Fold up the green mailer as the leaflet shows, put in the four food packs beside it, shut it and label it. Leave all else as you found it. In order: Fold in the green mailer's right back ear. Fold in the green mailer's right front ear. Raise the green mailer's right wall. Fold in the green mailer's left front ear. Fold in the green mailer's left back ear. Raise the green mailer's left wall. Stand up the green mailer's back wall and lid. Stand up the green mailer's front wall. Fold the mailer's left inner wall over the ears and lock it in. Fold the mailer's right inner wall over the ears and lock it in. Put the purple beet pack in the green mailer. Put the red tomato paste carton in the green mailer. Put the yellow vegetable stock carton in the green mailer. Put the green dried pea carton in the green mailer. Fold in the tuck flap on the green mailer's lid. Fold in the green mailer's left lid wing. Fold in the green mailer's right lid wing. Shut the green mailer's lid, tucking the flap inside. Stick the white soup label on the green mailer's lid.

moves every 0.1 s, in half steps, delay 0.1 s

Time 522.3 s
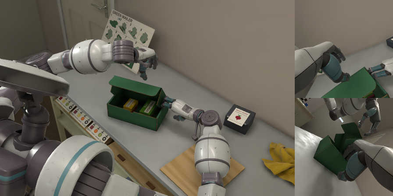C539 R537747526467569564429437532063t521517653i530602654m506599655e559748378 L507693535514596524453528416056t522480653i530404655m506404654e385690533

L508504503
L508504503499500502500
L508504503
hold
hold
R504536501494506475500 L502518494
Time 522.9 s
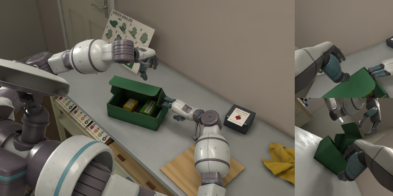C539 R537747526467569564429437532063t521517653i530601654m506599655e559748378 L507693535513596524453527416056t522480653i530404655m506404654e386690533

R500530497494514459500i501464493 L498530486500498500500
R497526495492520453500 L497536482
R494526495492522453500e540444466 L495536481
R495528496494518457500e532452472 L495536481
R498530496496514463500i501468494m501502500e521466481 L497538485499498502500
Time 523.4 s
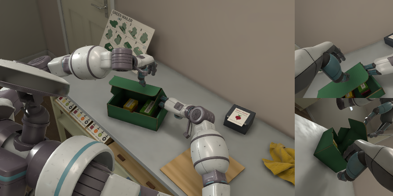C539 R536744525498574567420458544060t521517653i530597654m505598655e565739371 L505699530514596524454528416056t522480653i530404655m506404654e385694533

R502534497494510475500e512482489 L500544490
Ri501471494e505492497 L505550497
Ri501473495m500503500 L508558506
R510540500492498494500i502474495 L510560513e488524496
R515546504491490505500i502475496 L513558523t500501500e487520497
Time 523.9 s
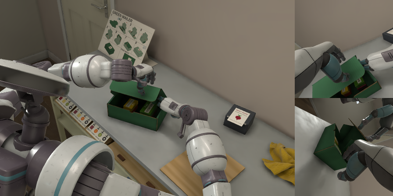C539 R535743524509573568419465548059t521517653i529595654m506598655e568735369 L505711528513596524454527415055t522480653i530404655m506404654e383700532

R519550508489482517500 L514548527
R521554509490480525500i502476496 L512534520500500500500
R520558511490482528500i503475496
R518558509490482528500i503475496 L507508508
R515558510490484525500 Lt500499501
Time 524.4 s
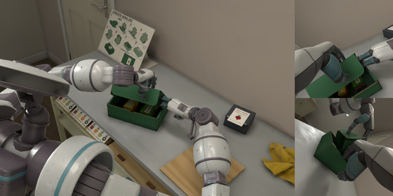C539 R537746525479572566424445535062t521517653i530599655m506600654e564742373 L506718531513596524454527415057t521482653i530404655m506404654e382704531

R510554510491490511500
Ri501471495m499500500 Lt500497500
R503544505492500491500m500499500 Lt500496500
Ri501469495 Lt500496500
L504510508t500499500i500497500m500498500
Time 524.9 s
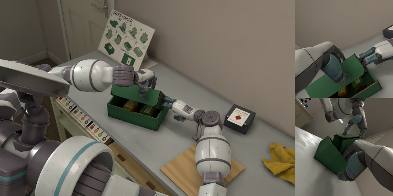C539 R537747526466569564430436531064t521517653i531602655m506600654e559747378 L506718531513596524454527415058t521482654i530404655m506404654e382704531

Ri501468494 L505524507t500501500i500495500m500496500
L506540502t500502500i500496500m500496500
Ri500467494 L504552498
R503538505 L501554496t501500500e489524494
R499518507 L499554494503502500500e487522494
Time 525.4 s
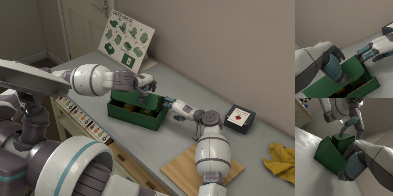C539 R537747526466569564430436531063t521517653i530601654m506600654e559747378 L506725529513596524454527415066t521486654i530400655m506399654e381708530

R497494508i501467494 L497552490504500498500e487524494
R506464502 L494544482t501497500
R522436492m499507501 L491532470501500498500
R551428469497502495500i499487496e534450476 L488528460499500502500t501494500i500503500
R570436448498506499500i499520505e533452452 L486528453495500503500t500493500i500507500m501506500
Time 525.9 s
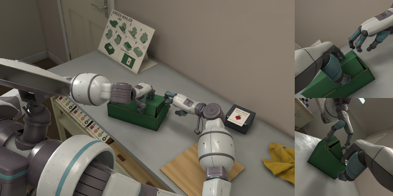C539 R539737525468572562428439533047t521517653i531570649m506599654e563742379 L504735525515595526455530416071t522486653i530395655m505394655e379713529

R578454444498520503500i499527506e525462428 L489532463
R576472453495536509500i499523504e517468411 L492540475i500506500
R571484465496548512500i499511501e513466403 L494542488t500503500i500499500m500503500
R566490471497552513500e513456403 L498540496t500504500m500503500
R564492471497552513500 L498526499
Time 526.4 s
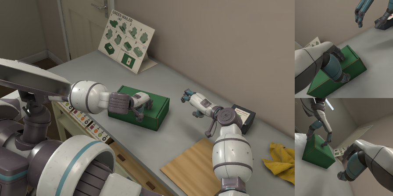C539 R560727513483572567445437554061t522517653i530598655m505600654e570731359 L502743517514596525454528416063t521482654i530401655m506397655e378719527

R561492472497552513500 L498516499m500504500
R549496480498542509500
R536498487499530507500e518424458 Lm500506500
R530500491499524507500e519420469
R529498490499524504500e514430476 Lm499507500
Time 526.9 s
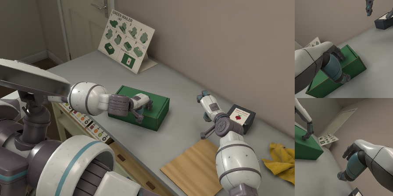C539 R574726507501573568475434571062t522517653i530599655m505600654e575712341 L502744517514596526454530416067t521485653i530399655m506396654e378719526

R527498488499522504500
R524498489499520504500 Lm500508500
R522498492498520506500 Lm500508500
R526498493498520506500 Li500501500m500509500
R529498492499522504500
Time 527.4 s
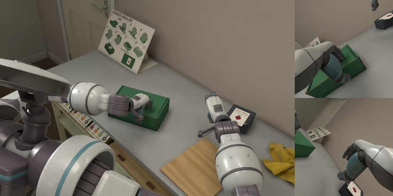C539 R581724504510574566493434575062t522517653i530599655m505600654e576704336 L502744517514595526454530416066t521485653i530399655m506397654e378719526

R534496489499526504500 Lm500509500
R548496485497538508500 Lm500510500
R563496479497550510500
R568504475501554511500e449620531
R566522476508552506500e438624533 Lm500510500
